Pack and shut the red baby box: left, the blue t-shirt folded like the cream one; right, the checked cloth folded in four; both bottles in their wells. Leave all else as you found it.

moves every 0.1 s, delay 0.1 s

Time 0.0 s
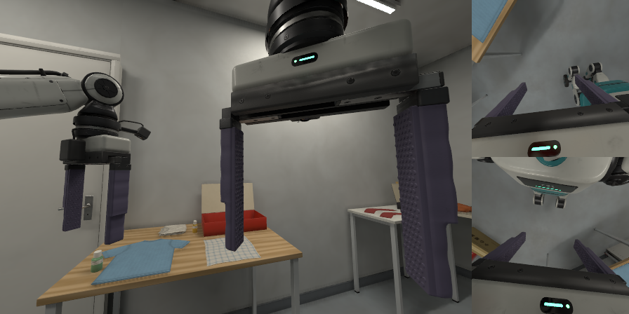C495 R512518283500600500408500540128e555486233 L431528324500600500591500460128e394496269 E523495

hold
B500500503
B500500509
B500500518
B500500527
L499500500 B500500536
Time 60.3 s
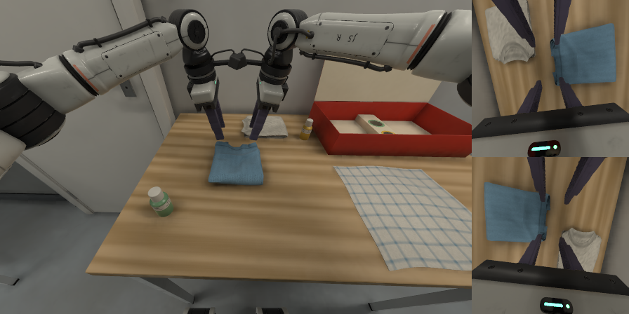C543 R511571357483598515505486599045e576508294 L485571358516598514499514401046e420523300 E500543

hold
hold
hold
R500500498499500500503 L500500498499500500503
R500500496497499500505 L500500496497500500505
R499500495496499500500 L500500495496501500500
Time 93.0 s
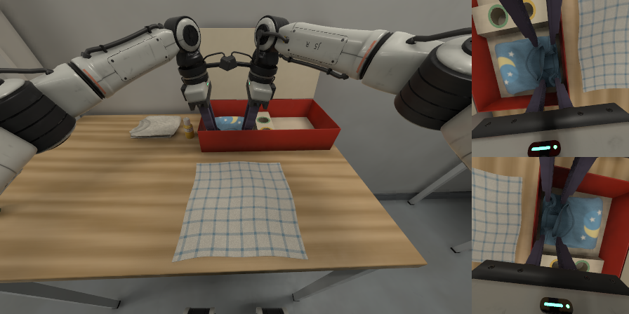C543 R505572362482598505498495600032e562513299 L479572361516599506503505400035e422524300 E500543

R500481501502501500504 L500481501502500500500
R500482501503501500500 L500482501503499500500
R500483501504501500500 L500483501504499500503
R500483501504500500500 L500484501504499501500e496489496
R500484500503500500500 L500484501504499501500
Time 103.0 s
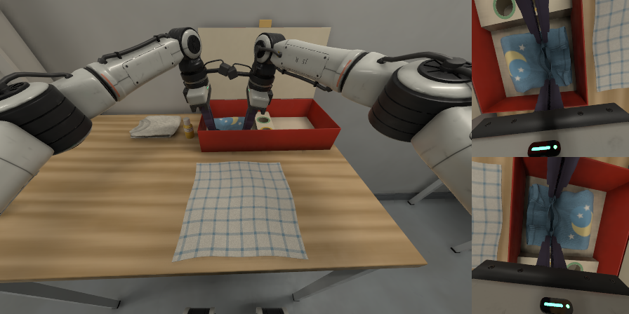C543 R505580370482598510499490599004e557519300 L477578368515599507504507400002e427526301 E500543

R500492499499500500500 L500494499
R500492498 L500494499
R500493498 L500494498
R500494498499500500500 L500495498
R500495497498500500500 L500496497
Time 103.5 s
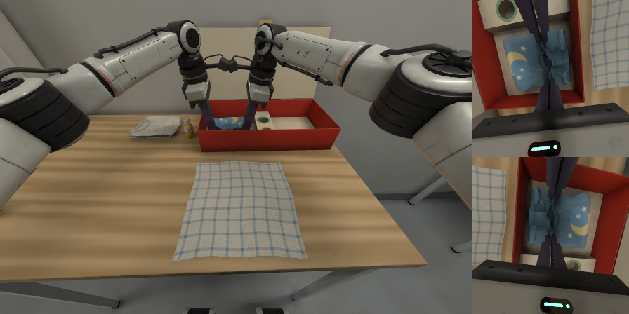C543 R505576370482598509499491600004e556518300 L477575367515599508504507400002e426525301 E500543

R500496495498499500500 L500497495499500499500
R501496493498499500500 L500497493498500499500
R501496493498500500500 L500498492498500500500
R500498493497500500500 L500499492498500501500
R500500493 L500499493498501500500
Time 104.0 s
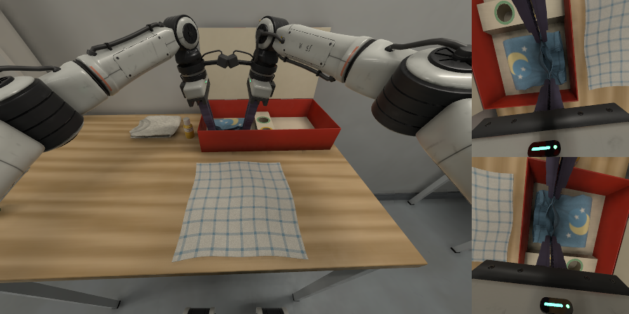C543 R505574367482598505498495600004e556517300 L477574364516599505504505400002e424525301 E500543

R500502493498500500500 L500501494498501500500
R500502495498500500500e501497499 L500503494498500500500
R500505496 L501504495498500500500
R500506496499499500500 L500505496
R501507496 L501506496499500500500
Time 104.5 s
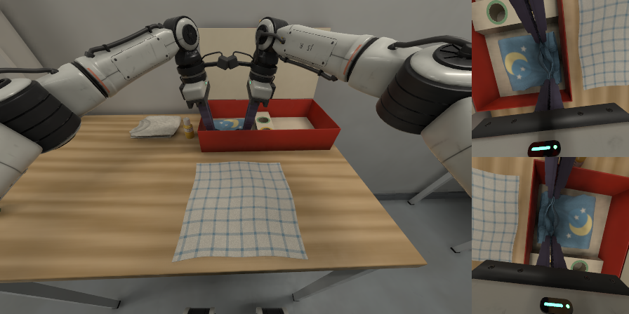C543 R505576364482598502498498600004e558517300 L477575361516599502503502400002e423526301 E500543

R500507497499500500500 L500506497499500500500
R500507497 L500506497
R500506498499500500500 L500505498499500500500
R500503499 L500503499
hold
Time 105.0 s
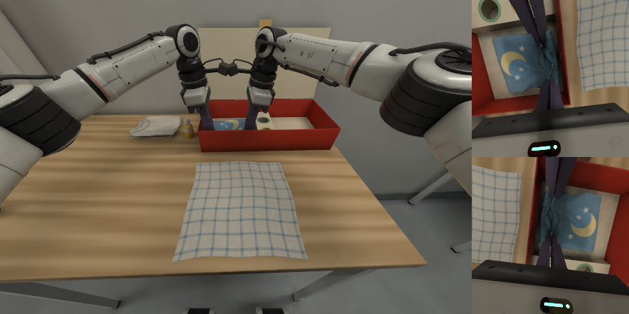C543 R505579362482598500497499600004e559518300 L477578360515599501503500400002e422528301 E500543

hold
hold
R500500499500500500510 L500500500500500500510
R500500499499500500506 L500500500500500500507
R501500499
R500500498500500500512
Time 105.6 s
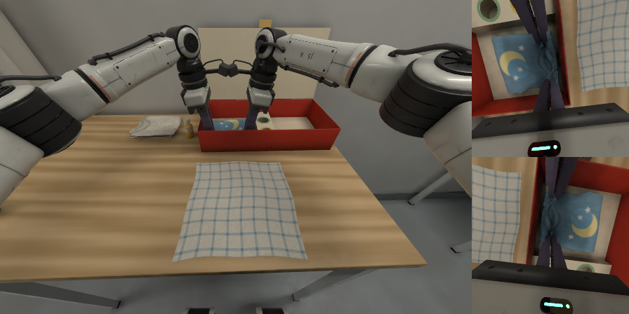C543 R505579362482598499497500600010e559518300 L477578360515599501503500400012e422528301 E500543

R500500498 L500500500500500500503
R500500498500500500514 L500499500500500500510
hold
L500500500
hold
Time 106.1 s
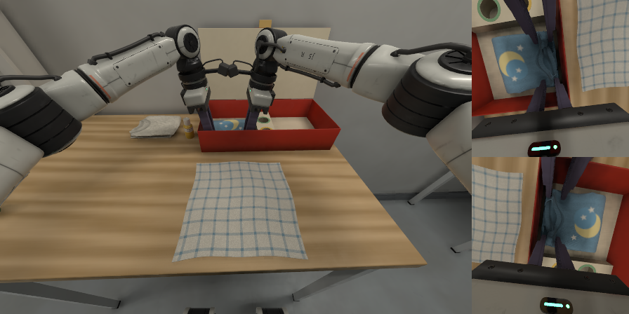C543 R505579361482598499497500600024e561518300 L477578360515599501503500400022e422527301 E500543

R500499500 L500500500500500500503
R500498499 L500498500
R500495499500500500503 L500496500
R500491500 L500492500
R500488500 L500489501500500500503
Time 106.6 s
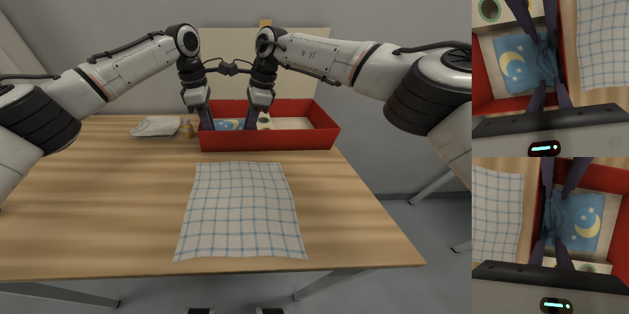C543 R505577361482598499497500600024e560516300 L477577360515599501503500400025e423527301 E500543

R500487500501500500500 L500488502501500500500
R500487501502500500500 L500487502502500500500
R500486503503501500500 L500487503503500500500e498490498
R500486504503501500500 L500487504503500500500
R500487506503500500500 L499488505503499500500
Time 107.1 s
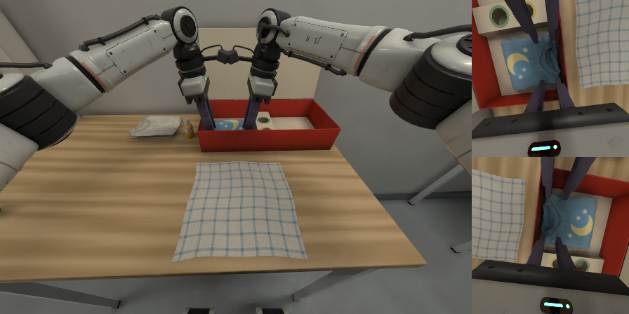C543 R505570362482598503498497600027e561513299 L477570361515599504503503400028e423522300 E500543

R500488506503500500500 L500489506503499500500
R500489505503501500500 L500490506503500500500
R500491505503501500500 L500491504502500500500
R500495503 L500495502
L500498501501500500500
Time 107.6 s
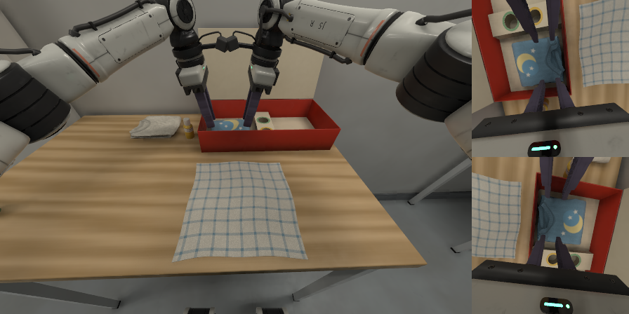C543 R505564364482598508499491600027e560510298 L477564363516598509504508400028e424520300 E500543

hold
L500500500
R500500501500500500497 L500501501500500500496
R500500505501500500500 L500501504501500500500
R499501509503500500493 L500501508503499500491
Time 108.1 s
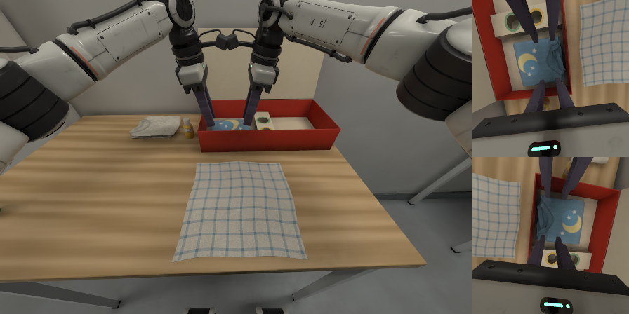C543 R505564365482598509499491600027e559511298 L477564364515598510504509400028e424520300 E500543

R499501512504501500500 L499501512504499500500
R499501514505501500488 L499502514505499501494
R499502515506501500500 L499502515505499500500
R500504516506501500495 L499503516506499500495
R500504517506501500500 L499504516507499500500
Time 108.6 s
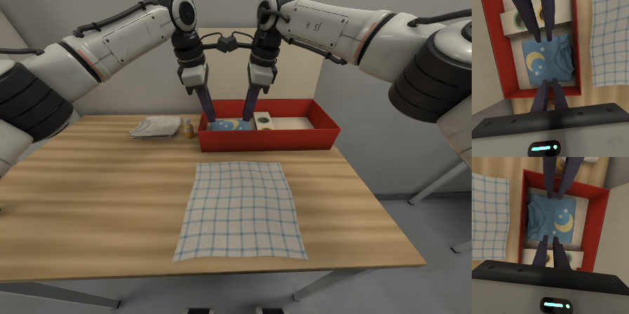C543 R505565372482597518500482598007e557512298 L477565371515597518506517402007e425521300 E500543

R500505518507501500500 L499505516507499500500
R499506518507501501500 L499506517507499500500
R499508518506501501492 L499507517506499501493
R499509517506501500500 L499509515506499500500
R498510514506501500500 L500510513506499500500
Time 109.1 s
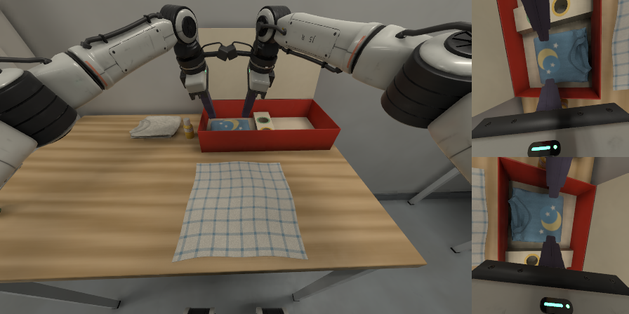C543 R505568382482594529502471596000e556514299 L476568380514594530507529405000e424523301 E500543

R499511510505501500500 L499511510505499500500
R500511507504501500500 L500511506504500500500e494503500
R500511505 L499512504
R500511504 L499510504
R500511503501500500500 L500511503
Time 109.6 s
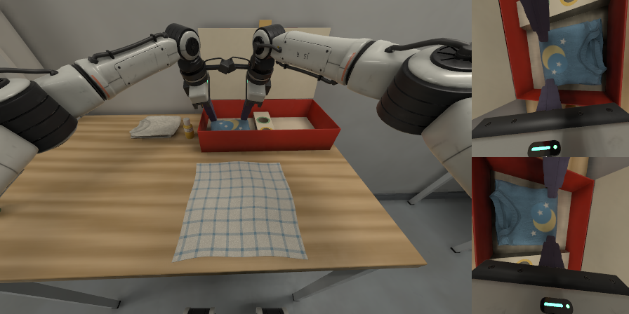C543 R504574386483592536504464593000e557518300 L476575384514592537508536407000e422526301 E500543

R500510502 L501510502501500500500
R500509501 L500510501
R500509501 L499509501
R500508501 L500508501
R500507500 L500506500
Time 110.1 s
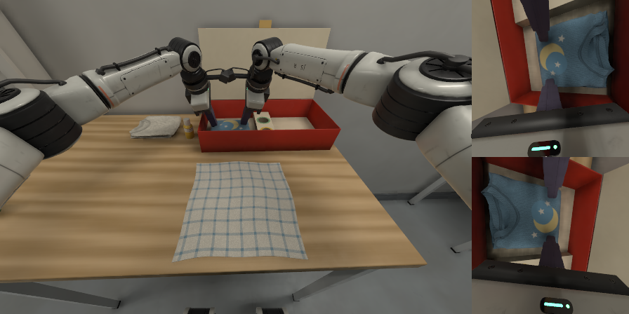C543 R504580387483592537504464593000e558520300 L476580385514592537508537407000e422529301 E500543

R500504500 L500504500
hold
hold
hold
hold
R500496499 L500496499
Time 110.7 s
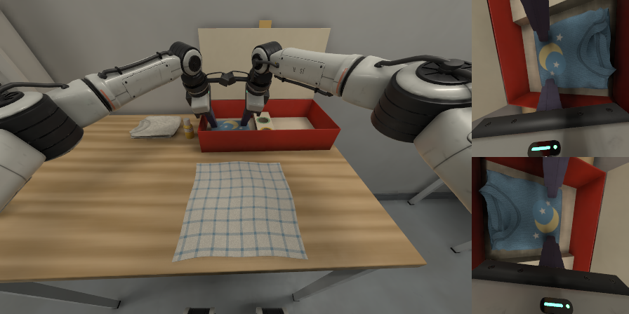C543 R504581388483591537504463593000e558520301 L476581386514592538508537407000e422530301 E500543

R500490498499500500510 L500490498499500500510
R500485497499500500507 L500485497498500500507
R500482496498500500509 L501482497498500500509
R500480495497499500500 L501480495498500500500
R500479494497499500513 L500480494498500500514
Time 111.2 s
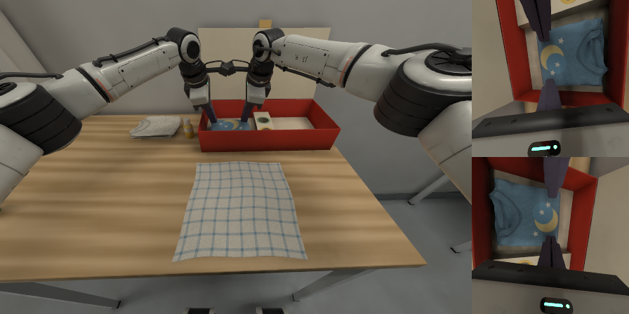C543 R504573386483593534503466594004e556517300 L476573384514593535508534406004e423526301 E500543

R500478491497500500500 L500478492497501500500
R501477489497500500515 L500477490496501500505
R502477487496499500500 L500477488496500500500
R503479486496499500505 L501479486496500500504
R502481485496499500500 L500481486496501500500
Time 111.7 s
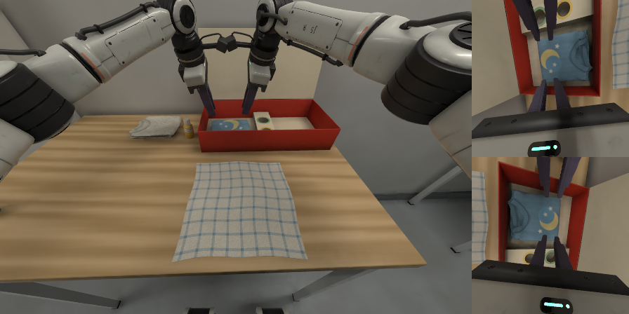C543 R505560379482595527502473596024e556511298 L476561378514595528507528404023e425519300 E500543

R502484484496499500500 L500484485496501500503e500487497
R503487483496500500500 L500486484496501500500
R504489483496500500505 L500488484496500500500
R504491483496499500500 L500491484496500500500
R503493484496499499500 L500493485496501500504
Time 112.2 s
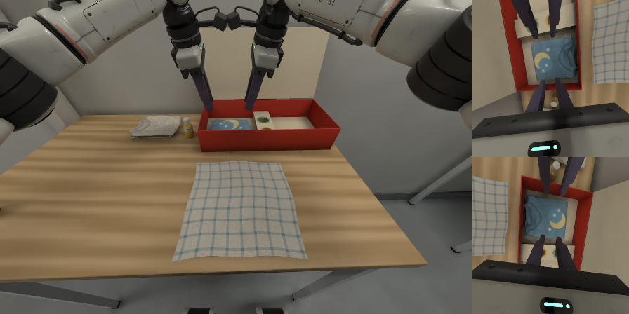C543 R507553370482596520501479598029e560506296 L476553369515597521506521402026e424514299 E500543

R504495486e508492497 L500495486497501500500
R503497488498500500500e509493497 L499496488498500500500
R502498493 L499498494
hold
hold
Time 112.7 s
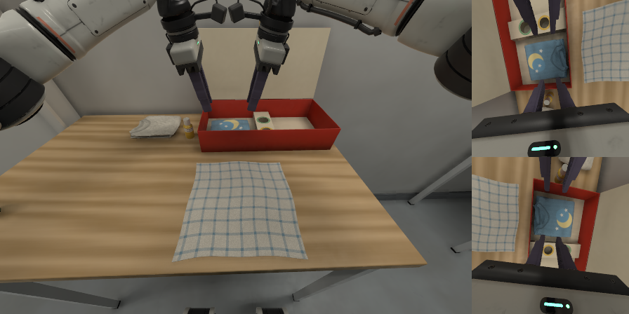C543 R508551365482597518501482598029e564503295 L476551364515597518506518402030e421513298 E500543

L501500500
B498500500
B490500500
B477500500
B468500500
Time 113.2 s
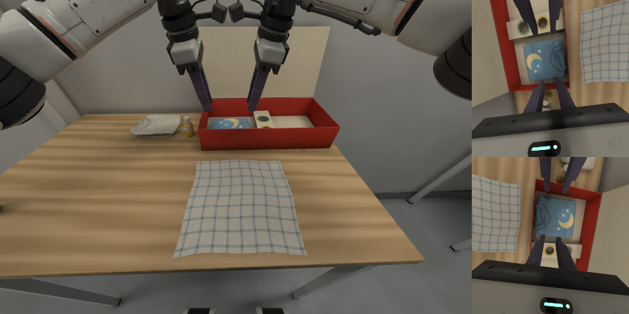C543 R508552365482597517501483599029e564503294 L476552364515597518506517402030e422513297 E500543

B471500499
B484500499
L499502502499500500500
hold
R500501500
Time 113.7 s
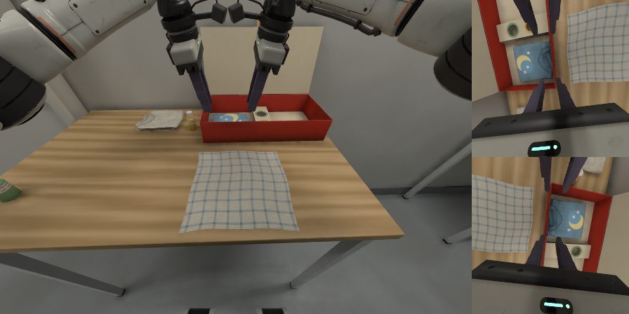C543 R508551365482597517501482598029e564503295 L476551364515597518506517402030e422513298 E500543

hold
hold
hold
R502500496500498500500 L499500499500498500500
R504500491500496499500 L497500498499496500500
R506500488500494499500 L496500497499495499500
